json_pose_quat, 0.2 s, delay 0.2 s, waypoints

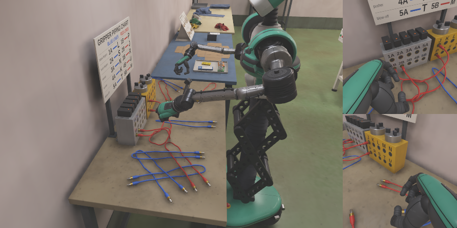R 449 -292 128, -19 47 -86, 92 39 1, 13, tips 17 27 107, 17 66 108, 6 43 74, -10 40 66, -22 39 60. L 433 316 182, -1 -49 -87, -100 3 -1, 13, tips 18 -27 106, 17 -67 108, 6 -43 74, -10 -40 66, -22 -39 59. Base. Camera 247 1305 818, 15 -84 -53, -99 -17 0
{"right": {"position": [0.449, -0.292, 0.128], "rotation": [0.215, -0.530, -0.806, -0.150], "gripper": 0.013, "thumb": [0.017, 0.027, 0.107], "index": [0.017, 0.066, 0.108], "middle": [0.006, 0.043, 0.074], "ring": [-0.010, 0.040, 0.066], "little": [-0.022, 0.039, 0.060]}, "left": {"position": [0.433, 0.316, 0.182], "rotation": [0.179, 0.673, -0.695, 0.178], "gripper": 0.013, "thumb": [0.018, -0.027, 0.106], "index": [0.017, -0.067, 0.108], "middle": [0.006, -0.043, 0.074], "ring": [-0.010, -0.040, 0.066], "little": [-0.022, -0.039, 0.059]}, "base": [0.000, 0.000, 0.000]}

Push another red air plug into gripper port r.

{"right": {"position": [0.450, -0.286, 0.130], "rotation": [0.212, -0.533, -0.806, -0.148], "thumb": [0.017, 0.027, 0.106], "middle": [0.006, 0.043, 0.075], "ring": [-0.010, 0.041, 0.066]}, "left": {"position": [0.433, 0.322, 0.180], "rotation": [0.182, 0.673, -0.694, 0.181], "middle": [0.006, -0.044, 0.073]}, "base": [0.002, 0.076, -0.002]}
